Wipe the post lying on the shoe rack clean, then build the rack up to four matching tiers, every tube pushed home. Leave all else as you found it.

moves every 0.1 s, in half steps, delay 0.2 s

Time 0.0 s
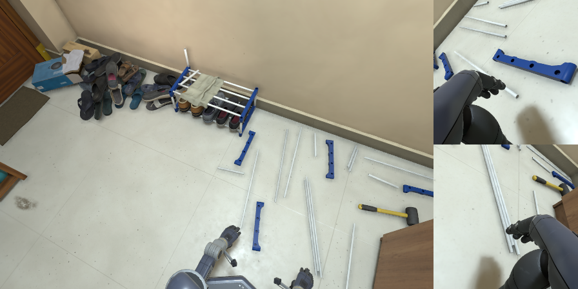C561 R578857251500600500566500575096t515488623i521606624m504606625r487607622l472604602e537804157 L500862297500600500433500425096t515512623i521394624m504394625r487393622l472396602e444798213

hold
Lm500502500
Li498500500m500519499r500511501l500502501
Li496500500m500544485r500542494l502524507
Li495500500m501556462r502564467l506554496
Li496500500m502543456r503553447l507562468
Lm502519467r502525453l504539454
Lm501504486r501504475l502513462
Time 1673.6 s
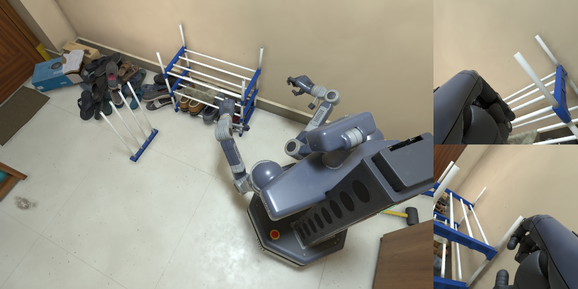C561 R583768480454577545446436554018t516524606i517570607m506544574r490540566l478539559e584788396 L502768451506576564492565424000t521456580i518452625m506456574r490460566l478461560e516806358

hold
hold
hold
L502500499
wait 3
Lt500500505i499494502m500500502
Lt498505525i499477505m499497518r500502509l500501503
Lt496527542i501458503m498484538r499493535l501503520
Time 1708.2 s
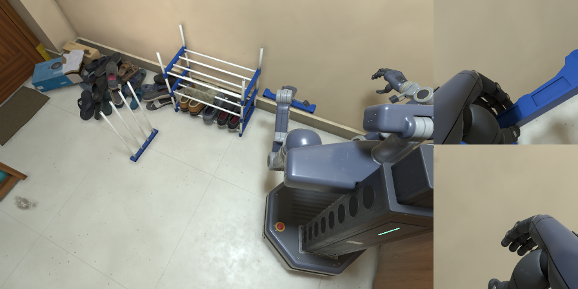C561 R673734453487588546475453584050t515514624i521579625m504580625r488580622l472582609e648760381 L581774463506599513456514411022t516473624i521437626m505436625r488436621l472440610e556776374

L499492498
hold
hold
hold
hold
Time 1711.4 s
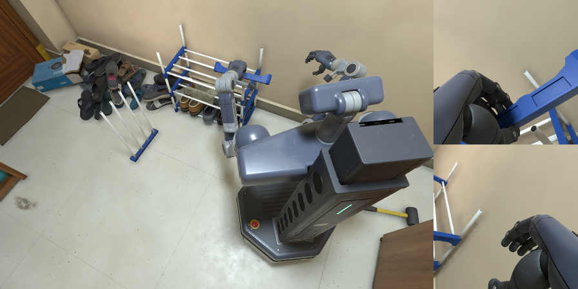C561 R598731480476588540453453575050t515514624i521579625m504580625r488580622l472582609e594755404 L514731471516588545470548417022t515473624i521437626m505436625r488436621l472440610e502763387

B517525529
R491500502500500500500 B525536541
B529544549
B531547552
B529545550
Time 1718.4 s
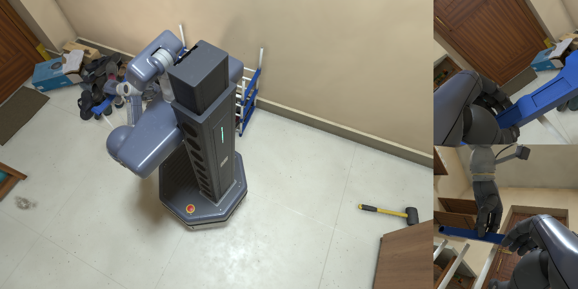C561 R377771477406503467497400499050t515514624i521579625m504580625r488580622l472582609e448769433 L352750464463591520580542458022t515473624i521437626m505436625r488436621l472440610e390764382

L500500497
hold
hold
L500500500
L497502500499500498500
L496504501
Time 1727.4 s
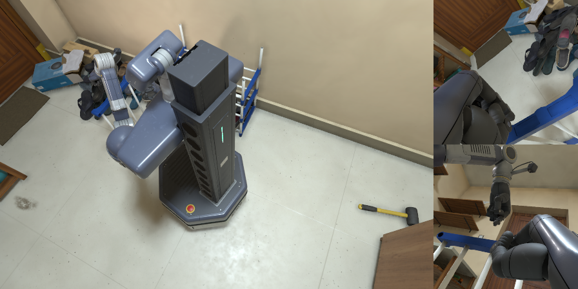C561 R377771477406503467497400499000t532557585i517552626m506545583r489543582l472542580e448769433 L348734466501600501589499454000t521456580i517452625m506456574r490460566l477461560e379742404

R500498500t498498499i500497499r500500495l501500495 L500500497500502500500
R497488500504498495500t498498499i500497499 L497500500503506500500
R492472499504496489500 L492500506504512502500
R485454496508496481500 L487502510507520502500
R479438496511494474500 L482506513511528502500
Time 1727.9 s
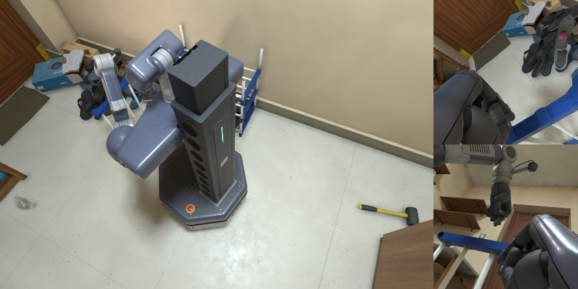C561 R376770477406506466494400497000t522545581i517549625m506543575r490540566l477538560e448769432 L348735466501600502587500452000t521456580i517452625m506456574r490460566l477461560e379743404

R476426495511492469500 L478506514512534503500
R475422497513492468500 L476506515512534503500
R473422498514492469500e458482517 L476506515514534502500
R473424498511492469500e445476524 L478506517515536504500
R473432498511492469500 L476506515515536504500
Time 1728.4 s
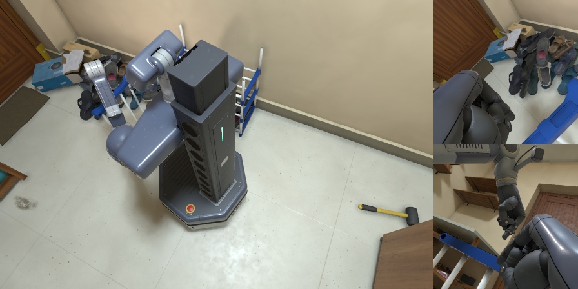C561 R370753477414535462468406485000t522544581i517548625m506543575r490540566l477538560e447768432 L342736471501599511570507429000t521456580i517452625m506456574r490460566l477461560e377746399

R473446498513494468500 L476506515512534503500
R474468495513494468500 L482504509512534503500
R474486495513492468500 L488504497514534502500
R472496496513492468500 L498506481514534502500
R472500496513492468500 L506508468515536504500
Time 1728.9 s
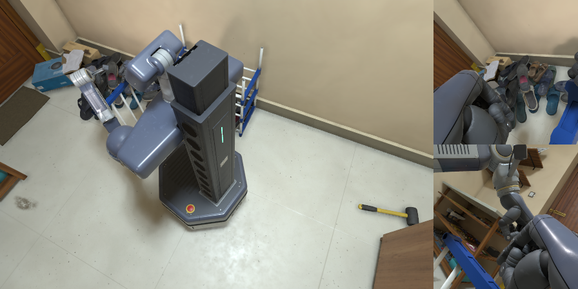C561 R363740476433564462443423472000t522544581i517548625m506543575r490540566l477538560e433761440 L336738475504597522542519411000t521456580i517452625m506456574r490460566l477461560e373748395

R472502496513492468500 L511506459515536504500
R472502496514492469500 L513506458512534503500
R476508495512494473500 L513506458511534502500
R482514496509496478500 L513506458511536502500
R490516497506496488500 L512506456512536503500
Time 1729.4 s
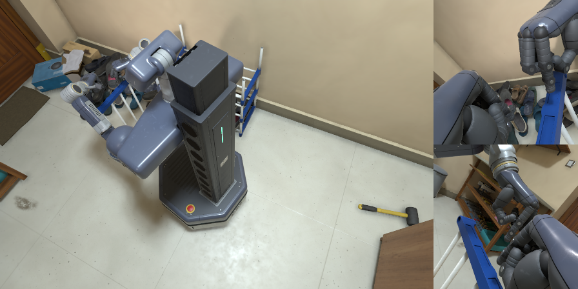C561 R356742475459585467425448459000t522544581i517548625m506543575r490540566l477538560e424753448 L338740466510594533511532406000t521456580i517452625m506456574r490460566l477461560e373753387

R496514498504498495500 L513508458512534503500
R499508498 L512512463511530502500
L510516470508526501500
L506518481504516499500
L503516490502508499500
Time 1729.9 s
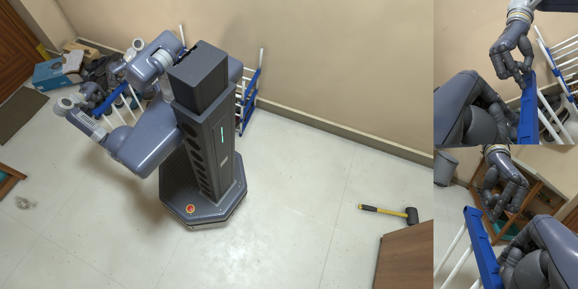C561 R354746475467590470422456455000t522544581i517548625m506543575r490540566l477538560e423751450 L342743455519590539481542411000t521456580i517452625m506456574r490460566l477461560e372757381

L502510496
hold
hold
hold
R498500501 L497500502
R494502502 L494502505
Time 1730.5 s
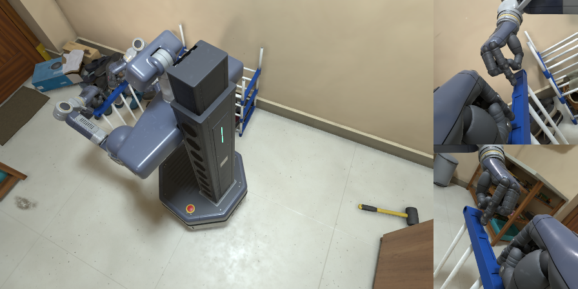C561 R354746475467589470422456455000t522544581i517548625m506543575r490540566l477538560e423751450 L342746453522589539476544413000t521456580i517452625m506456574r490460566l477461560e373758379

hold
L500500500
hold
hold
R500510497 L500510497
R500520497 L500520497
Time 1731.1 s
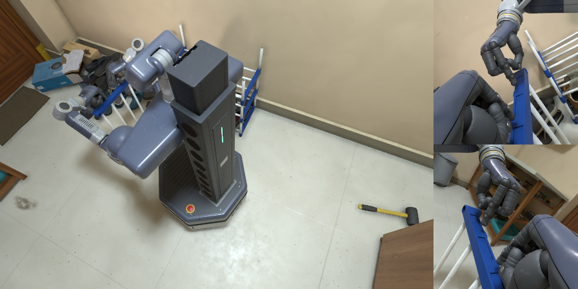C561 R353746475467589470422456455000t522544581i517548625m506543575r490540566l477538560e423751450 L341746454521589539476544413000t521456580i517452625m506456574r490460566l477461560e372757380

R502520499 L500520497
R503514500 L502512499
L502506499
R502500499i500498500
hold
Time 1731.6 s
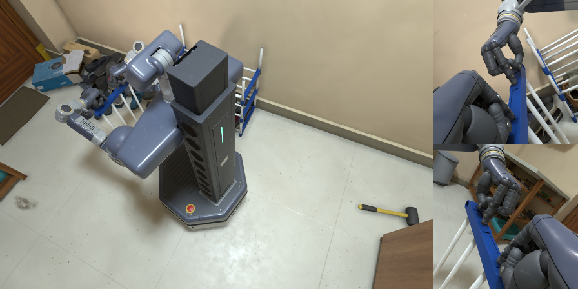C561 R353750475467589470422456455000t522544581i517548625m506543575r490540566l477538560e424752449 L341750453521589539476544413000t521456580i517452625m506456574r490460566l477461560e374759379

Ri500499500
R502502499 Li500501500
R503506500 L502506499
R503510500 L502512499
R504516499 L502518496
R503522498 L502524496i500503499
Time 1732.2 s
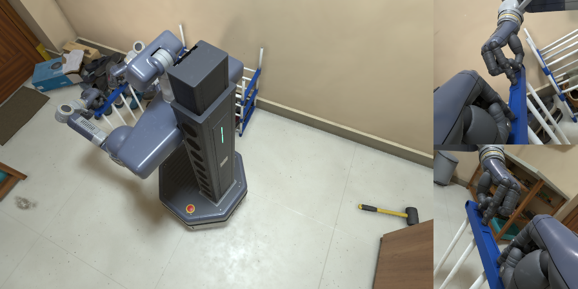C561 R353750475466589470422456455000t522544581i517548625m506543575r490540566l477538560e425752449 L341750453521589540476544414000t521456580i517451625m506456574r490460566l477461560e374759378

R503526498i500498499 L502528499
R503530498i501497499 L502534499
R503534498e506508491 L504538499i501506498
R502538496i501496499 L504542499i501507498
R501538494
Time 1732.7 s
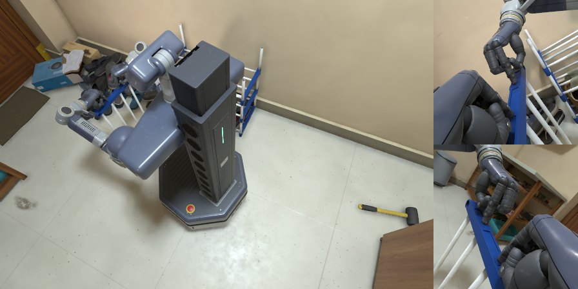C561 R354750476464589470423454456000t522544581i516552626m506543575r490540566l477538560e425753449 L341750452521589542476546414000t521456580i516448626m506456574r490460566l477461560e375760377

hold
Ri501491497 Li502510497
Ri501490497 L505540504i502511497
Ri501489497 Li502511496
R498538497i502489496 L506542505i502512496
R499540498i502487496 L506544505
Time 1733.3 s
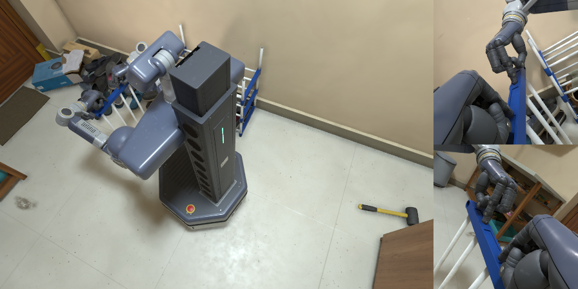C561 R355751475464588470424453456000t522544581i516555626m506543575r490540566l477538560e425753449 L341751452520588543476547415000t521456580i516447626m506456574r490460566l477461560e375760377

R499542498i503485495 L505546504
R500544500 L504548505i502515495
R502546499i502485494 L504550502
Ri501484494 Li503515494
R502548499 L502552503i503516494
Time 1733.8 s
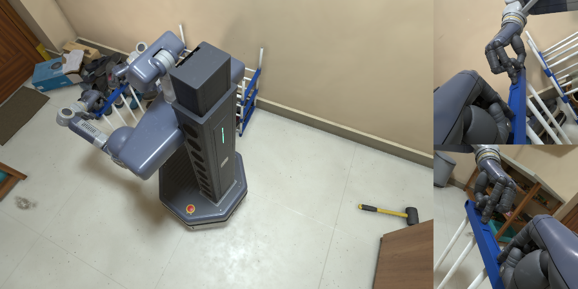C561 R355751476463588470424453456000t522544581i518552626m506543575r490540566l477538560e425753449 L342751452521588543476547415000t521456580i516448626m506456574r490460566l477461560e375760377

R500550500 L504554505i503518493
Ri504481493 Li502518493
Li501519493
Ri504482493 Li500520492
Ri504480492 L502554503i504521492
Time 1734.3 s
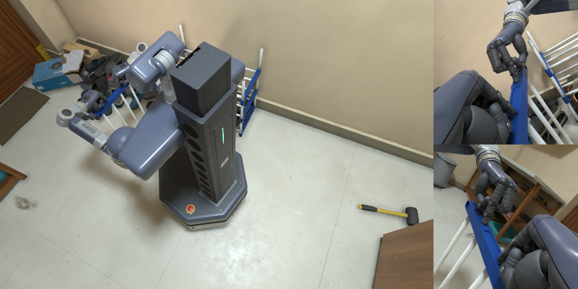C561 R355751475462588470424452456000t522544581i516552626m506543575r490540566l477538560e426754449 L341751452521587544476548416000t521456580i518446627m506456574r490460566l477461560e376760377

Ri504479491 Li504522491
R500550500
R498550501i504478491 L500556503i504522491
R498550501 Li505523490
Ri504477490 Li505524489
R500548500 Li505525489
L501558502
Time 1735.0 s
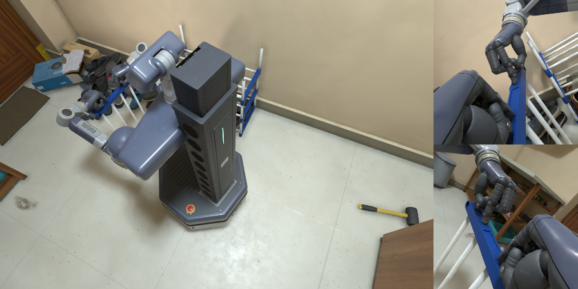C561 R355751475462588470424452456000t522544581i517552626m506543575r490540566l477538560e426754449 L342751452521587544476548416000t521456580i516448626m506456574r490460566l477461560e376760377

Ri504477490 Li505525488
R501548502 L501558502487500500500i505524489
R501546502i505476489 L500560500i505524488
Li506525488
Li506526487
Ri505476489 L500562500i506528486
R501546502
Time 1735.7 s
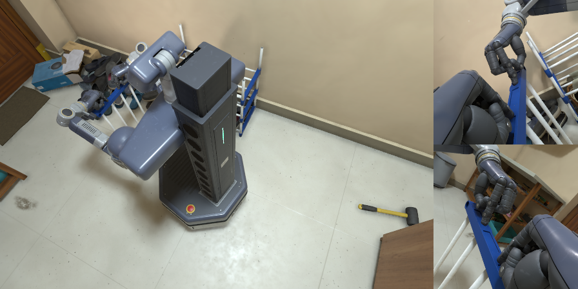C561 R354751475463588470424452455000t522544581i517550625m506543575r490540566l477538560e425753449 L342751452520587544476548416000t521456580i516448626m506456574r490460566l477461560e376760377

Ri505476488 Li507529485
hold
R502546503 Li507530484
Ri505476487
hold
Li507531483
R501548504 L500562503
R502548506 Li507532483
R502550506i506475487 L500560503
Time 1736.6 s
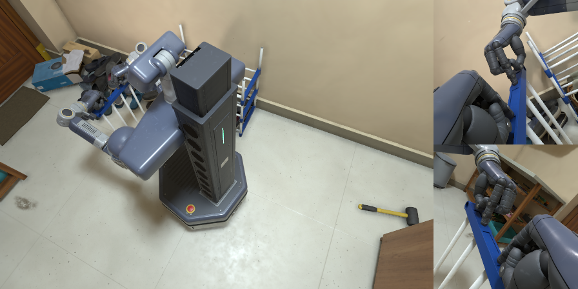C561 R354750475463588470424452455000t522544581i517550625m506543575r490540566l477538560e425753449 L342751452520587544476548416000t521456580i517448626m506456574r490460566l477461560e376761377

Li507532482
R502552506i506474487 L500558500i507530484
L500558500
R502552506 L500556500
R504552505i506472485 L500554500i507529484
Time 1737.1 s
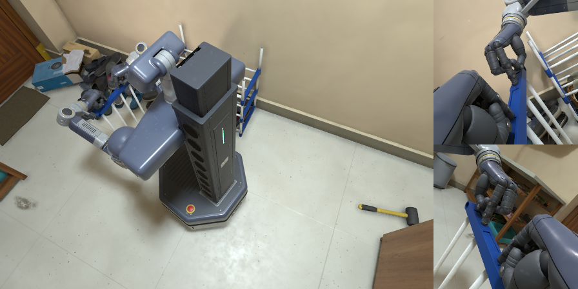C561 R354751475463588469425452455000t522544581i517551625m506543575r490540566l477538560e425753449 L342751453520587544476548416000t521456580i517451625m506456574r490460566l477461560e376760377

R504554505i506471485 L500554500
hold
R502556506i507470484 L500552500i506527485
hold
R505556506 L498550501i506526486
R505558506i507470484
Li506525486
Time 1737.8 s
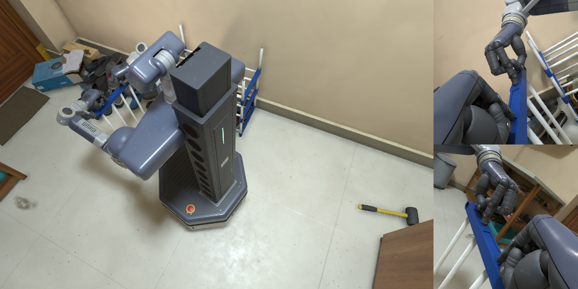C561 R354751475462587469425452455000t522544581i517550625m506543575r490540566l477538560e426753449 L342750453520588543476547415000t521456580i517452625m506456574r490460566l477461560e375760377

L499550498
Ri507469483 Li506524487
Li506525486
hold
R500556507i507470484 L497552500
L496552501i506524487
R500554507 L497554500
hold
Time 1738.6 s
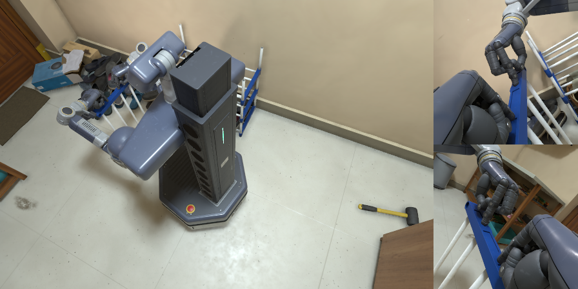C561 R354751475462587469425452455000t522544581i517550625m506543575r490540566l477538560e426753449 L342750453520588543476547415000t521456580i517452625m506456574r490460566l477461560e375760377

Ri507470484 L499556498
R502552506
L498558497
R502550506i507471484
hold
R502550506i506473485 L497560500i506526486
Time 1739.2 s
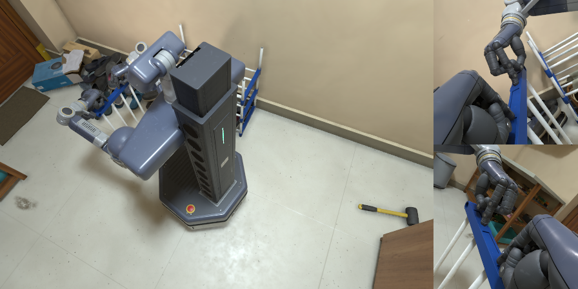C561 R354750475463588469424452455000t522544581i517548624m506543575r490540566l477538560e425753449 L342750453520588544476548416000t521456580i517451625m506456574r490460566l477461560e375760377

R502548503 L499562498
Ri506474485 L498562497
R502548506i506476486
R502546506 L497564500
Li506527485
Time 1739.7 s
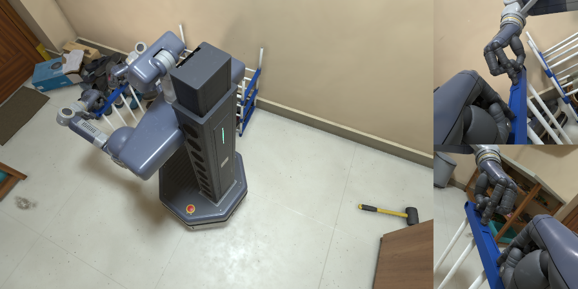C561 R354750475463588470424453455000t522544581i517547624m506543575r490540566l477538560e425753449 L341750453520587544476548416000t521456580i517450625m506456574r490460566l477461560e375760377

L499564498i506528485
Ri506475486
Ri506474486
Li507529484
R501548504i506475486 L497562500i507530484
R500548503i505476487
R502550503 L497560500i507530483
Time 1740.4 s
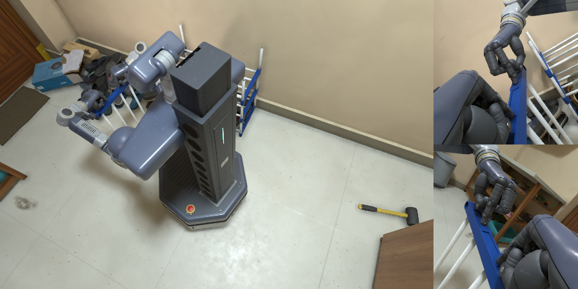C561 R354750475463588470424453455000t522544581i517547624m506543575r490540566l477538560e425753449 L341750452520587544476548416000t521456580i517449625m506456574r490460566l477461560e375760377

hold
R504552505i505477487 L497558500i507530483
L497558500i507530483
R504554505 L497556500
Li507530483
L497554500
R504556505
